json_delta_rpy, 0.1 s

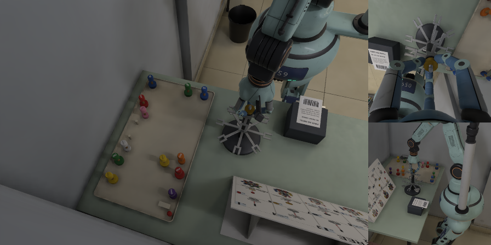R 359 -92 990, -1 0 -100, -27 -96 0, 21, tips 0 -18 145, 21 7 145, -14 7 145. Base. Camera 775 -110 1677, -41 -20 -89, -32 94 -7

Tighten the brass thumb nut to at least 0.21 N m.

{"arm": {"position": {"x": 0.0, "y": 0.1, "z": 3.2}, "grip": 0.11, "thumb": {"thumb_x": 0.0, "thumb_y": -7.1, "thumb_z": 2.0}, "index": {"index_x": 11.1, "index_y": 1.0, "index_z": 3.1}, "middle": {"middle_x": -7.1, "middle_y": 6.1, "middle_z": 3.1}}}
